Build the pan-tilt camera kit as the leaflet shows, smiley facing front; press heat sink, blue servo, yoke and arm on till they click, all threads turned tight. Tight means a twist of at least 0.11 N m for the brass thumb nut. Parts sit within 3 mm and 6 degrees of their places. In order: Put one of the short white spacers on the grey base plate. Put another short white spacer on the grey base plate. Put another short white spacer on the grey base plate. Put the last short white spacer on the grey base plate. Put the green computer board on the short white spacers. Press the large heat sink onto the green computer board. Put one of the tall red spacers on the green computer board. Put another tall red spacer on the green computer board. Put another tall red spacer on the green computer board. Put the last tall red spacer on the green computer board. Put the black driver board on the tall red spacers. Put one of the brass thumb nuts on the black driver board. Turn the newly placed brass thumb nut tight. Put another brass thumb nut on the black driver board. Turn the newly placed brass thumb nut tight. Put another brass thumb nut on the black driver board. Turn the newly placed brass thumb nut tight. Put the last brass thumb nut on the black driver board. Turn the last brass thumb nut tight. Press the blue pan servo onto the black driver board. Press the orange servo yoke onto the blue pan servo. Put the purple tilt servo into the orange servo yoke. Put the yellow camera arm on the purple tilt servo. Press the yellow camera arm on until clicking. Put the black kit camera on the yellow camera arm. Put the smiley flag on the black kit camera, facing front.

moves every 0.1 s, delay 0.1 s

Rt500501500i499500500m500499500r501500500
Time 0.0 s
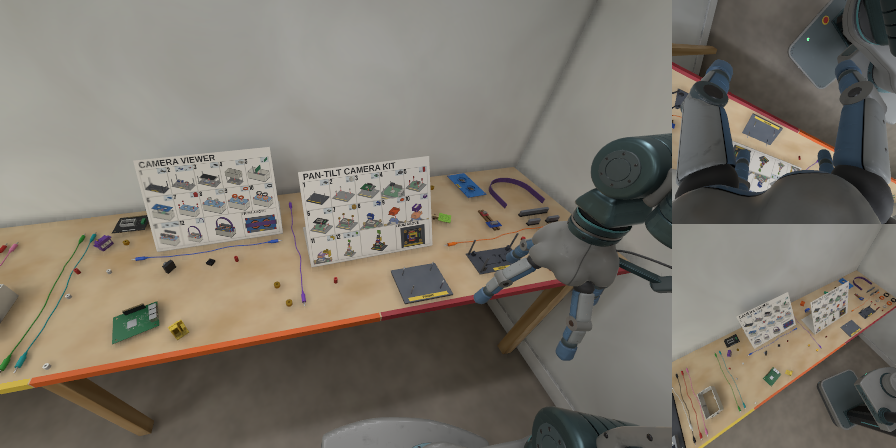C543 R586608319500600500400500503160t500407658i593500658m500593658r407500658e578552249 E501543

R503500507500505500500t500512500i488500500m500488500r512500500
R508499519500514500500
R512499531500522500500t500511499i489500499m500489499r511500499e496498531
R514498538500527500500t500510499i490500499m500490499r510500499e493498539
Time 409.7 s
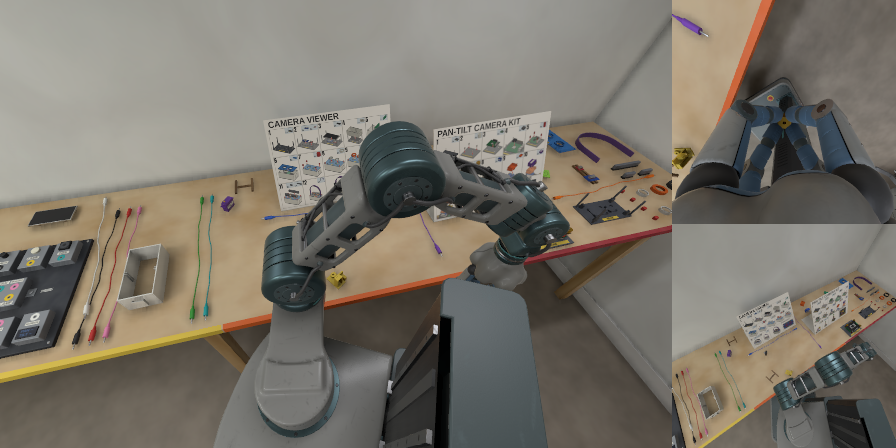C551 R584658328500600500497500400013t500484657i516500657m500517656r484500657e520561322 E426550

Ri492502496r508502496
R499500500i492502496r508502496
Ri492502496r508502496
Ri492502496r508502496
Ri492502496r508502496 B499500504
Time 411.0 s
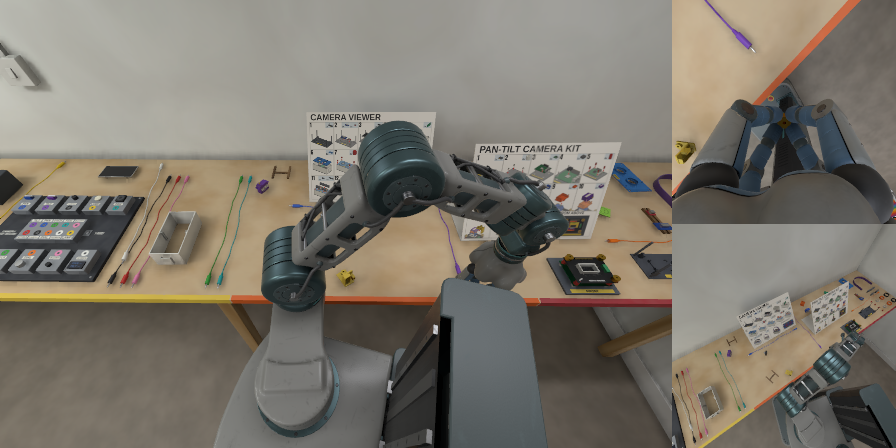C551 R584658329500600500497500400013t500484657i516500657m500517657r484500657e520561322 E426550

Ri492502496r508502496 B476499560
Ri492502496r508502496 B478499554
Ri492502496r508502496 B482500544
Ri492502496r508502496 B487500532
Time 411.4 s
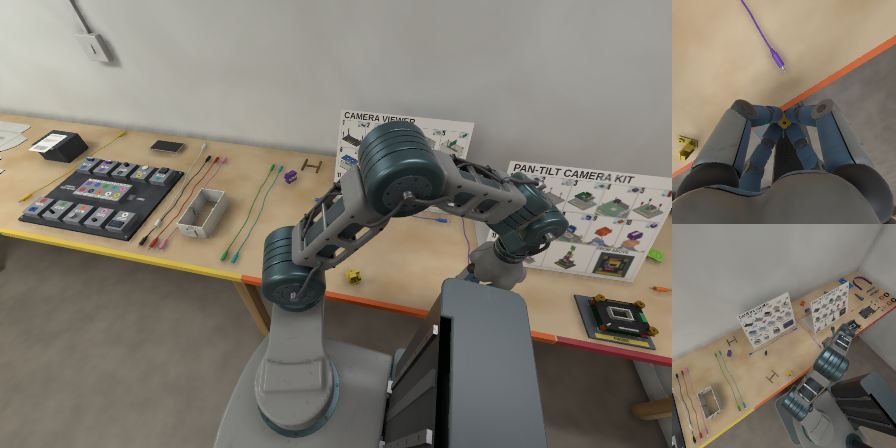C551 R584658329500600500497500400013t500484657i516500657m500517656r484500657e519561323 E426550

Ri492502496r508502496 B493500520
R499500499i492502496r508502496 B496500509
R500500499i492502496r508502496 B493500503
Ri492502496r508502496 B484500501
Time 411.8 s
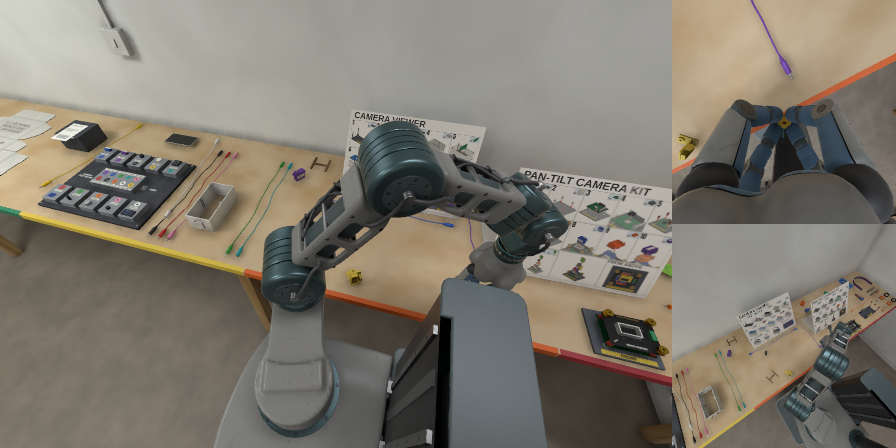C551 R584658328500600500497500400013t500484657i516500657m500517656r484500657e520561322 E426550

Ri492502496r508502496 B473500500
Ri492502496r508502496 B462501497
Ri492502496r508502496 B453501495
Ri492503497r508503496 B446501496
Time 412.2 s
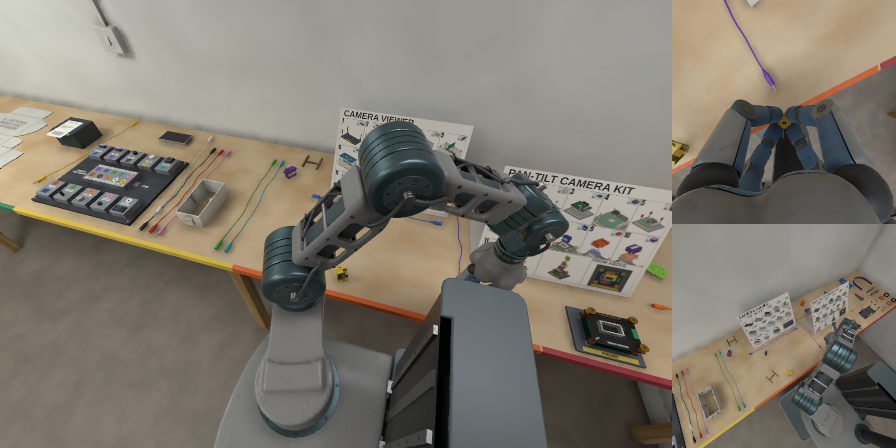C551 R585658328500600500497500400013t500484657i516500657m500517656r484500657e520561322 E426550

Ri492503497r508503496 B441501497
Ri492503496r508503496 B437501498
Rt500504499i492503496r508503496 B435501498
Ri492503496r508503496 B434501499
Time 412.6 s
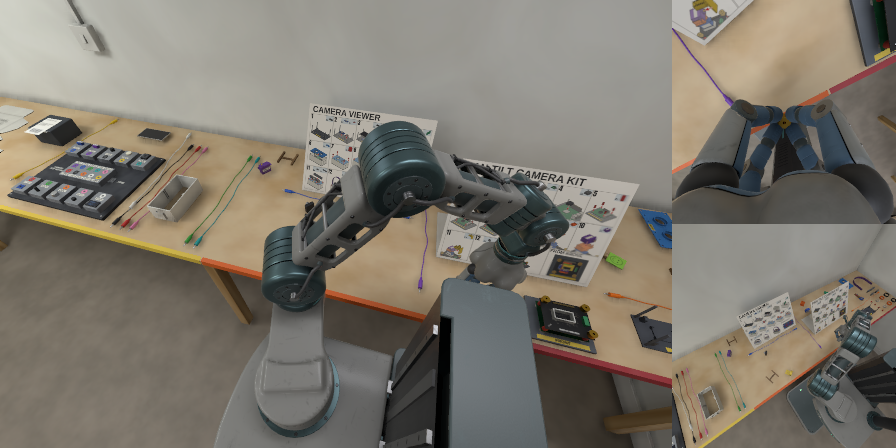C551 R584658328500600500497500400013t500484657i516500657m500517656r484500657e516561323 E426550

Ri492503496m500491496r508503496 B436501500
Ri492503496r508503496 B440501500
Ri492503496m500492496r508503496 B445501501
R499499500i492503496r508503496 B451501501
